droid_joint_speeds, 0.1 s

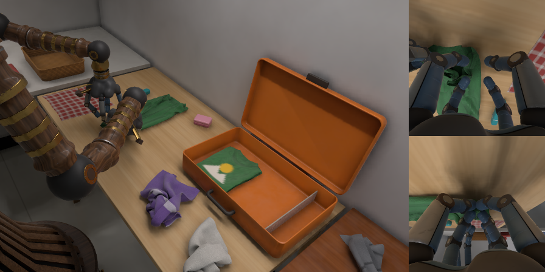R joints 56 23 -99 96 48 -69 -95, 515 70 36, -1 54 -84, -71 59 38, 7, tips 0 -14 174, 12 -2 173, -1 13 173, -14 -1 173. L joints 66 43 -111 108 39 -90 21, 511 185 60, -1 0 -100, -85 52 1, 49, tips 0 35 179, 35 0 179, 0 -35 179, -35 0 179. Torso joints 500. Base. Camera 101 -931 850, 52 59 -61, 79 -61 8

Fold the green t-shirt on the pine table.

[0.00, 0.00, 0.00, 0.00, 0.00, 0.00, 0.00, 1.00, 0.000, 0.000, 0.000, 0.000, 0.000, 0.000, 0.000, 0.000, 0.000, 0.000, 0.000, 0.000, -0.01, -0.01, 0.00, 0.00, -0.01, -0.01, 0.01, 0.75, 0.000, 0.000, 0.000, 0.000, 0.000, 0.000, 0.000, 0.000, 0.000, 0.000, 0.000, 0.000, -0.001, 0.000, 0.000, 0.00]
